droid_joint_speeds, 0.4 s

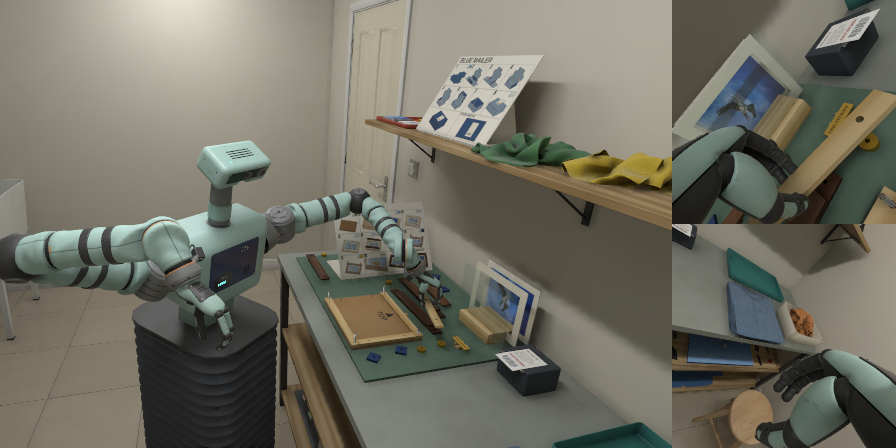R joints 65 119 -31 123 128 -79 57, 407 -357 1154, 0 0 -100, 100 3 0, 33, tips 13 17 105, 20 62 105, 6 62 105. L joints 89 86 -90 102 80 -75 107, 559 413 940, 1 0 -100, -81 -59 -1, 19, tips 13 -21 105, 20 -53 105, 5 -53 105. Torso joints 219. Base. Camera 960 -846 1635, -49 81 -33, 84 54 5

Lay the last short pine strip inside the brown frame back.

[0.00, -0.01, 0.00, 0.00, 0.00, -0.01, 0.01, 0.60, 0.000, 0.000, 0.000, 0.000, 0.000, 0.000, 0.000, 0.000, 0.000, -0.12, 0.63, 0.06, 1.04, -0.28, 0.15, -0.05, 0.95, 0.000, 0.000, 0.000, 0.000, 0.000, 0.000, 0.000, 0.000, 0.000, 0.000, 0.000, 0.000, 0.000]
